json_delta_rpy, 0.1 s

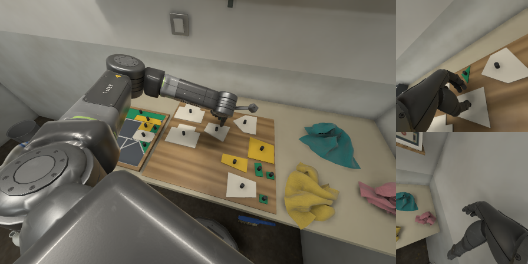R 350 -465 622, 0 0 -100, 87 -50 0, 96, tips 15 -12 123, 21 106 124, 4 106 125, -13 107 122, -28 104 102. L 515 211 66, 0 1 -100, -87 -49 0, 26, tips 15 -26 124, 24 -68 126, 7 -67 125, -10 -40 66, -22 -39 60. Base. Head 33 52. Camera 56 40 601, 51 34 -79, 55 -84 0

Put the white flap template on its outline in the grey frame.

{"right": {"position": {"x": 0.1, "y": -0.3, "z": -0.1}}, "left": {"position": {"x": 22.2, "y": -19.2, "z": -0.7}, "rotation": {"roll": -0.2, "pitch": 0.1, "yaw": 0.6}}}
